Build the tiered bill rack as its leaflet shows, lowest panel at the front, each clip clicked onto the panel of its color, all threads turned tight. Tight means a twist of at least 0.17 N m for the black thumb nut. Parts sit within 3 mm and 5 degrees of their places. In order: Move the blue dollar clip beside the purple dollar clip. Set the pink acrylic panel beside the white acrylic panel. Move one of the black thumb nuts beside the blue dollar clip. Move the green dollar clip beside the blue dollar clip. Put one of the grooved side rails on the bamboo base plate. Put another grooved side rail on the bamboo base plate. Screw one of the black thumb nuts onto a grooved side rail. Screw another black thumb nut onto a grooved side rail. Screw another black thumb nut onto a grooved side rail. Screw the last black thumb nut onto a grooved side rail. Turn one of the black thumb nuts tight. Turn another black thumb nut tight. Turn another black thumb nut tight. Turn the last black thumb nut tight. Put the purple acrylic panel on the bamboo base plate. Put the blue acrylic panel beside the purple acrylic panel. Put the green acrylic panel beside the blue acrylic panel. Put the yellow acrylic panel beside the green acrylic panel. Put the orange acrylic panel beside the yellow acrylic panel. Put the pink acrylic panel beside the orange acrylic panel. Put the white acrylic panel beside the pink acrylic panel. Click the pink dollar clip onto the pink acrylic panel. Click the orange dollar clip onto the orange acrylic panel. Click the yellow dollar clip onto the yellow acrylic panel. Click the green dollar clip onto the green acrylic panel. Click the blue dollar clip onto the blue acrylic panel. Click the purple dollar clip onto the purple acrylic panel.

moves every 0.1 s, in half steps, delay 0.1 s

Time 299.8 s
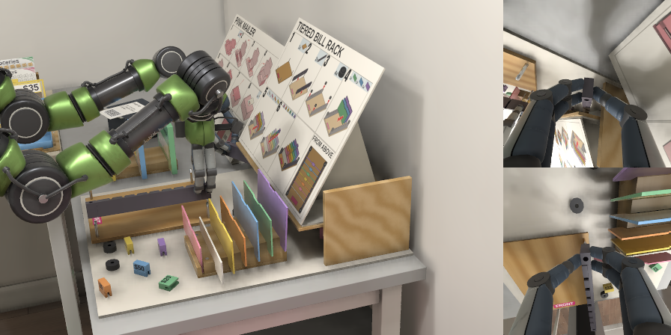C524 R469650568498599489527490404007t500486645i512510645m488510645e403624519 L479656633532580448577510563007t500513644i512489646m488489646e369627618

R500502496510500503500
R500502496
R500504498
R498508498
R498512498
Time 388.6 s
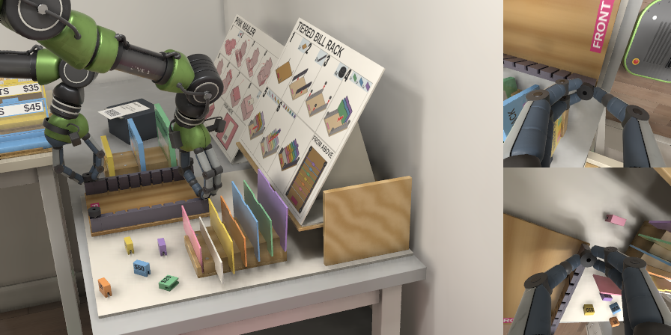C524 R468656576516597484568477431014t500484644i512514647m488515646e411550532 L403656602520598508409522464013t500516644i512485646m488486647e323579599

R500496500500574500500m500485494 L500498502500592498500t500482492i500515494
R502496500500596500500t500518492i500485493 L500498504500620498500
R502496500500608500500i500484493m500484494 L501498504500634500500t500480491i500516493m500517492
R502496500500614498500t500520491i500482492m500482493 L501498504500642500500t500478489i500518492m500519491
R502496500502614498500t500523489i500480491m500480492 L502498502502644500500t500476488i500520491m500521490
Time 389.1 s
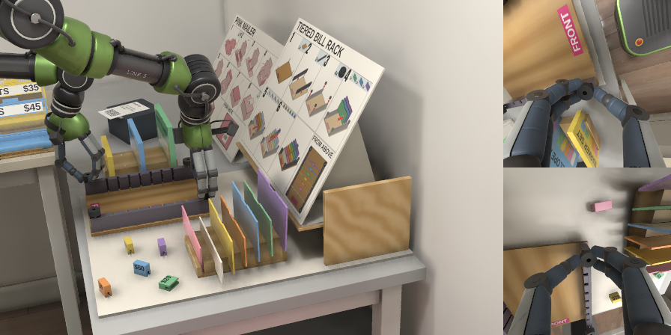C524 R469656576505597477524477406014t500484644i512514647m488515646e408554530 L403656602522597493406523527013t500516644i512485646m488486647e323579599

R502496500502614498500m500480491 L502498502502644498500m500520491
R500496498500610498500 L502496502502644498500
R500496498500600498500 L504496500500646498500
R500496500500576498500 L504496500500640500500
R500496500500544500500 L504498500500626498500
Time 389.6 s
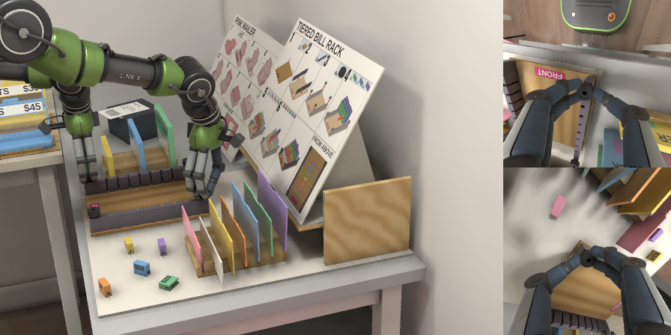C524 R469655575486597482440477423013t500484644i512513646m488514646e402559527 L404656603501597477491523597013t500515644i512485646m488486646e320579599

R498496500500518500500 L502498500502596498500
R498496500 L500498500500556498500
hold
hold
hold
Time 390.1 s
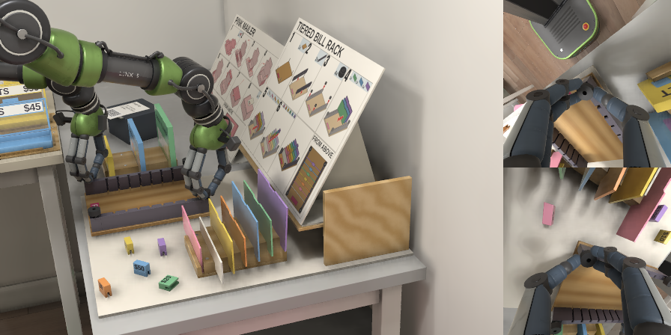C524 R469655576484597484431477431013t500484644i512513646m488514646e402559528 L404656603490597480542523588013t500515644i512485646m488486646e318579599

hold
hold
hold
L496496498
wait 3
Rt500518492i500485493m500485494 Lt500482492i500515494m500516493
Rt500506498i500495498m500495498 Lt500494498i500505498m500506498
Rt500499500i500501500m500501500 Lt500501500i500499500m500499500
Rt500498500i500502500m500502500 L498496500t500502500i500498500m500498500
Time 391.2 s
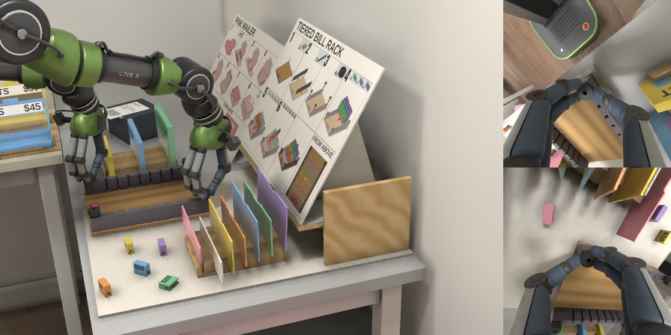C524 R469655576484597484431477431016t500483645i512515647m488516647e402559528 L404656603490597479542523588015t500517645i512484646m488485647e318579600

Rt500497500i500503500m500503500 Lt500503500i500497500m500497500
Rt500496500i500504500m500503500 Lt500503500i500496500m500496500
Rt500495500i500507499m500505499 Lt500505500i500495500m500493499
Rt500497501i500506500m500505500
Ri500504500m500503500 Lt500503501m500496500
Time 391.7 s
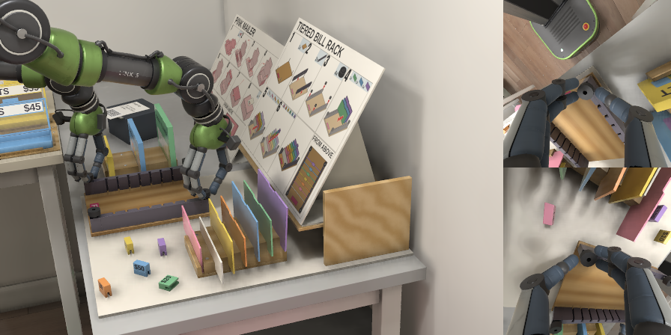C524 R469655576484597484431478431027t500477645i512521646m488521646e402558528 L404656603490597479542523588027t500522645i512478647m488478646e318579599

Li500499500m500499500
R496498498500496500500 L498498498500494500500
R496498500500472500500t500499500 L496500498500464500500
R494498499500442500500 L494500499500426500500
R494498499500414500500 L494500499502392500500
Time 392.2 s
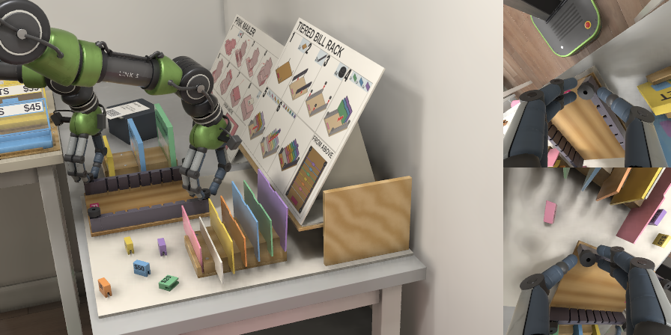C524 R469655576487597482442477422029t500476646i512522647m488523647e403558528 L404656603494597477525523594029t500524646i512477647m488477646e318579599

R494498499500396500500 L494498499502370500500
R494498501502388500500 L494498499502360500500
R496498501502386500500 L492498497500356500500
R494498499502386500500 L494498497500356502500
R494498497500386500500 L495498495500358502500
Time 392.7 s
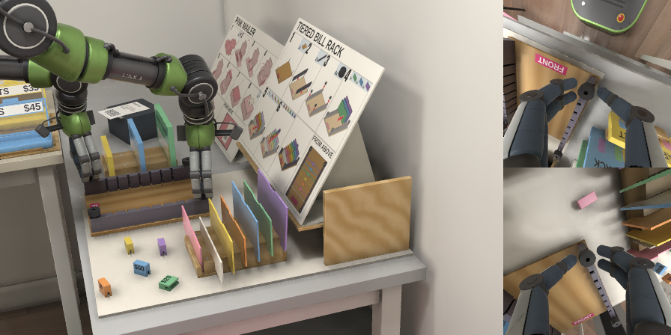C524 R469656576502597477509477403030t500476646i512522647m488523647e405556528 L403656602514597482440523576029t500524646i512477647m488477646e321579599

R494496497500394500500 L497498496502358502500
R494496497500408500500 L497500496502360502500
R494496497502440500500 L497500496500368502500
L497500496500386500500
L496498498500424500500
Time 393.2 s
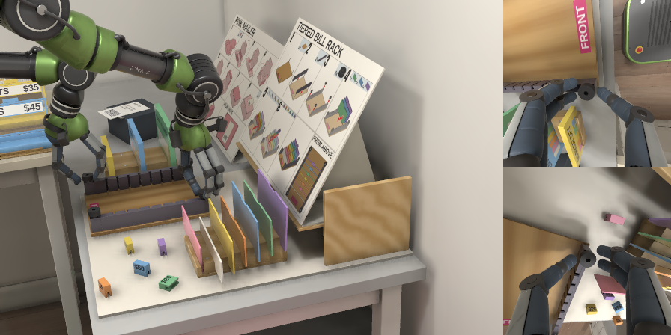C524 R468655576516597484567478430030t500476646i512522647m488523647e410551531 L403656602522598503403522486029t500524646i512477647m488477646e323579599

R496496498500498500500 L498498500500462500500
hold
hold
R498498498
hold
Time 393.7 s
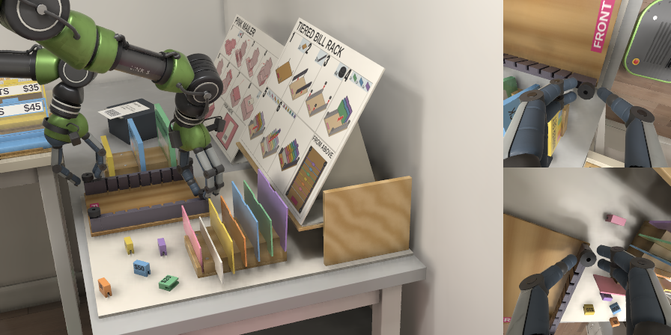C524 R468655576516597484569478431030t500476646i512522647m488523647e411550532 L403656602520598508410522463029t500524646i512477647m488477646e323579599

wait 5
L498500498
hold
hold
hold
Rt500505500i500495500m500495500 Lt500495500i500505500m500504500
hold
Rt500505500i500495500m500495500 Lt500495500i500505500m500504500
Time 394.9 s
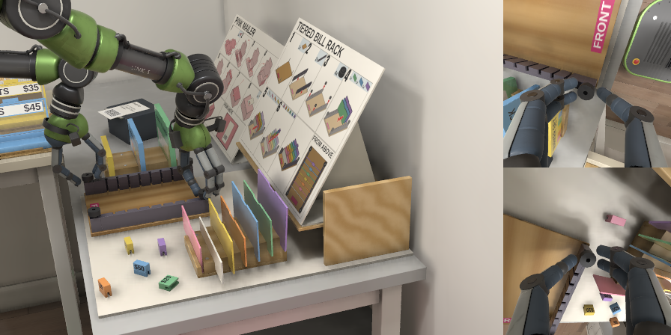C524 R468655576516597484569478431024t500479646i512520647m488520647e411550532 L403656602520598508410522463024t500520646i512480647m488479646e323579599

Rt500505500i500495500m500495500 Lt500495500i500505500m500504500
Rt500505500i500495500m500495500 Lt500499500i500505500m500504500
Rt500500499i500495500m500494500 Li500505500m500504500
Rt500499500i500495500m500500499 L500500500i500500499m500504500
Rt500511496i500493497m500492497 Lm500505500
Rt500522491i500487494m500485494 Lt500494498i500505498m500503499
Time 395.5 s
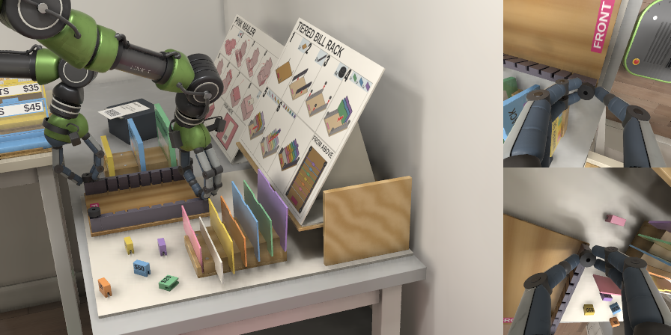C524 R468655576516597484569478431018t500480646i512514647m488516647e411550532 L403656602520598508410522463018t500519646i512484647m488484647e323579599

Rt500529486i500481491m500479491 Lt500485494i500513496m500509496
Rt500527486 Lt500483493i500514496m500509496
Rt500525487i500481491 Lt500482492i500514495m500511495
R498496498500516500500 L498498500500520500500t500482492i500515494m500512495
R500496498500544500500t500524488 L498498502500554500500
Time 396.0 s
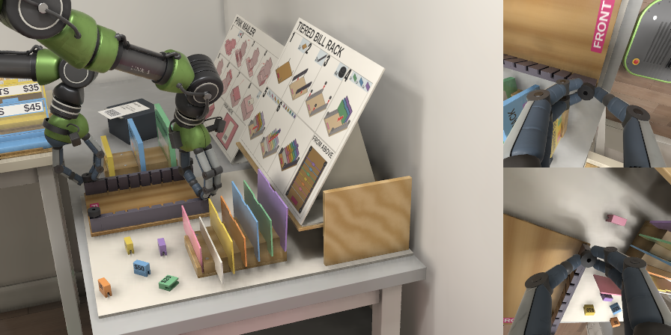C524 R468656576516598484568478431013t500484644i512514646m488515646e411550532 L403656602520598508409522464014t500517645i512485646m488486646e323579599

R502496500500574500500 L500498504500592500500
R502496500500596500500 L500498504500620500500
R502496500500608500500 L500498504500634500500
R502496500500612500500 L500498504500642500500
R502496500500614500500 L500498502500644500500t500480491i500517493m500514494
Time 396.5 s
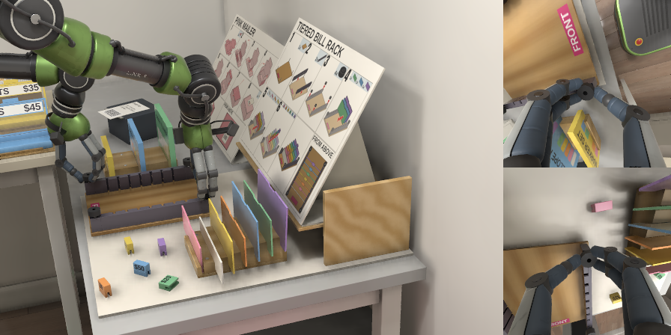C524 R469656576505597478524478405013t500485644i512514646m488515646e407554529 L404656603521597493406522527014t500517644i512485646m488486646e324579599

R500496498500614498500 L500498502500644500500t500478490i500519492m500516493
R500496498500610498500 L502496500500644500500t500476488i500521491m500518492
R500496498500602498500 L502496500500644498500
R500496500500578500500 L502496498500638498500
R498496502500544500500 L502498498500626498500t500479490i500519492m500516493
